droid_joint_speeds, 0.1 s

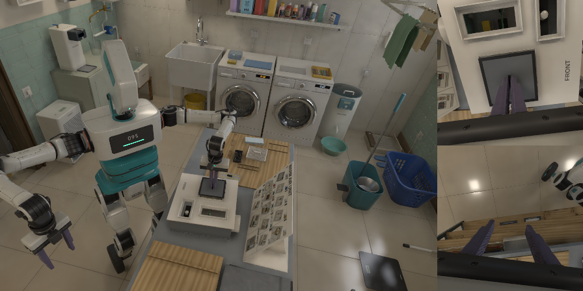R joints 130 65 -123 93 -74 93 0, 451 -411 188, 0 0 -100, -41 91 0, 71. L joints 92 57 -82 110 -85 99 10, 429 261 137, 0 0 -100, -69 -73 0, 5. Torso joints 364. Base. Camera 1150 -323 1105, -61 51 -61, 60 80 7

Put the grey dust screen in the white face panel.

[0.01, -0.01, 0.00, -0.01, 0.01, 0.01, 0.00, 0.45, 0.00, -0.02, -0.06, 0.07, -0.07, 0.00, 0.07, 1.00, -0.007, 0.000, 0.000, 0.00]
